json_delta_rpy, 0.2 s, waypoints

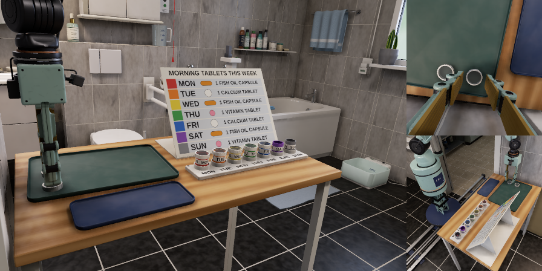R 770 321 53, 0 -1 -100, -100 1 0, 55. Camera 52 356 356, 81 -50 -30, -51 -86 6

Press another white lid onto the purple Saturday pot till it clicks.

{"arm": {"position": {"x": -0.1, "y": -0.2, "z": -2.4}, "rotation": {"roll": 0.2, "pitch": -0.1, "yaw": 0.0}}}
